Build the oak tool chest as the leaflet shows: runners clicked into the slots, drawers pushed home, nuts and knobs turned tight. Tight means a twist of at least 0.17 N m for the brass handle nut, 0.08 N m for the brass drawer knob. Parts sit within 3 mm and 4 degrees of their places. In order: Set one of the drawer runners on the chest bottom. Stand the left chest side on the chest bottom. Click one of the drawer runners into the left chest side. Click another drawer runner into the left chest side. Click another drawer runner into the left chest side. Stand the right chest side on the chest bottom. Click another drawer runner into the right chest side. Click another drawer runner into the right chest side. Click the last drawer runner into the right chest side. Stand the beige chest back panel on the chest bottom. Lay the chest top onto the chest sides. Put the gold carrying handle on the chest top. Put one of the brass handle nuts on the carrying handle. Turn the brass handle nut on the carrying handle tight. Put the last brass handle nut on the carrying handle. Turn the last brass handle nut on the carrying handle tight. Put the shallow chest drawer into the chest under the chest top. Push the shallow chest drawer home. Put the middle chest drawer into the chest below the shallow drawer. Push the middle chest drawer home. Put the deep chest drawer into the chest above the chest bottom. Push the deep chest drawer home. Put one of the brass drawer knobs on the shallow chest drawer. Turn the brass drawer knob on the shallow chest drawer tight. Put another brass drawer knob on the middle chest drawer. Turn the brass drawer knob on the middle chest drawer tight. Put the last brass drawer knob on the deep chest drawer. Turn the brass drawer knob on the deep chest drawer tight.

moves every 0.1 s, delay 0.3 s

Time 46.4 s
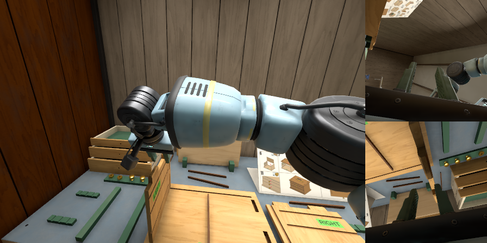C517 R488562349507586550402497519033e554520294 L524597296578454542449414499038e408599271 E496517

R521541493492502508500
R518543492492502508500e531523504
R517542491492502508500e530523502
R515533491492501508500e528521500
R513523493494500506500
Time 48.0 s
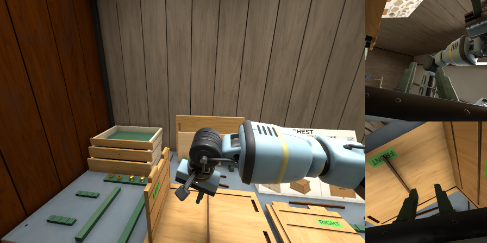C517 R509591341488595527407479530033e588536297 L524597296578454542449414499038e408600270 E496517

R500472500e499487496 L500473500e500491480
R500477500e498485495 L500478500e502486485
R500479500e498484494 L500479500e503484487
R500480500e498484494 L500480500501500500500e503482488
R500481500e497484493 L500481500e503482487
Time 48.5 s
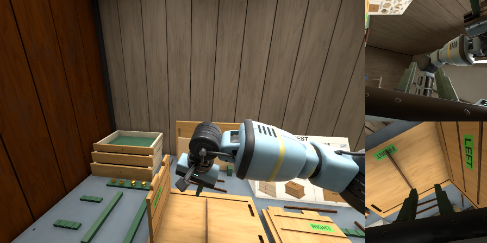C517 R509588345487595529407479529033e587543301 L524595300578453542450414498038e406611262 E496517

R500482500e496485492 L500482500e504482486
R500487500e496488491 L500485500499500500500e505482485
R500496500499500500500e495493491 L500493500498500500500e505483485
R500504500498500500500e496502495 L500501500498500500500e504494488
R500506500 L500504500e502503494
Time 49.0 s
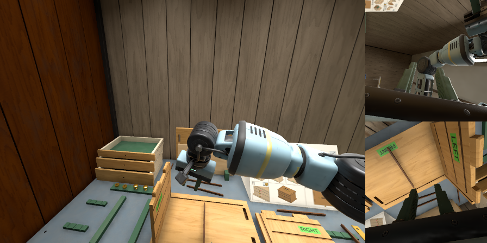C517 R508591353487595529407479529033e585548305 L523597308578453541450414497038e407615263 E496517

R500504500 Le500505499
hold
hold
R505508497500499498500
R510519493500497496500
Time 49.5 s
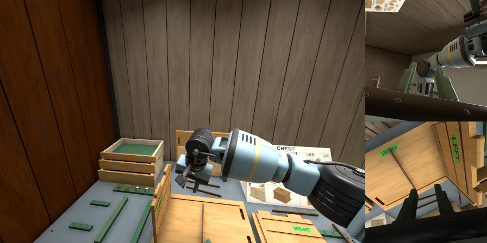C517 R508597358488596526407480530033e582554308 L522603313578454542450414499038e408618263 E496517

R514528489500495495500
R517533487500495493500
R520536487500495492500
R519536488500494492500
R516537494500494492500
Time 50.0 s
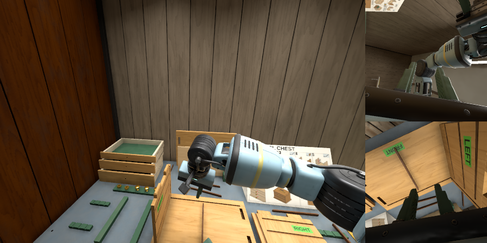C517 R512604355491596526405484526033e586557307 L522602313578454542450414499038e408617263 E496517

R511538500500495493500
R506532504500497496500 L500500500
R502524505
R500512504
R500504501
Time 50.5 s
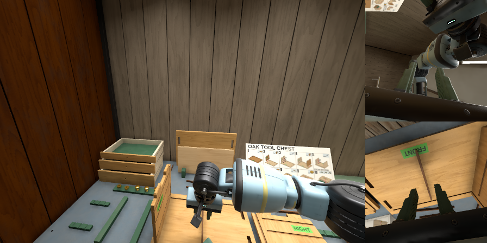C517 R521625351502597526401498516033e589565306 L522602314578454542450414499038e408617263 E496517

hold
hold
R501510503500500500491
R502521506500500499483
R502528507
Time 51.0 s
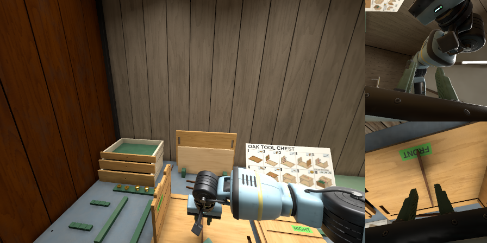C517 R521631352503597526401499515033e589568306 L522602313578454542450414499038e408617263 E496517

R502528507e494511499
R501525506e495509499
R500518504
R500511502
hold
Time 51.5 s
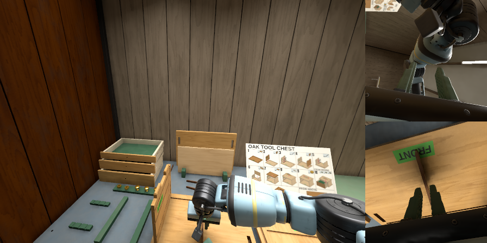C517 R522642355504597526401500515016e586573306 L522602314578454542450414499038e408617263 E496517

hold
hold
R501501500
R501503500
R500504500
R500505500
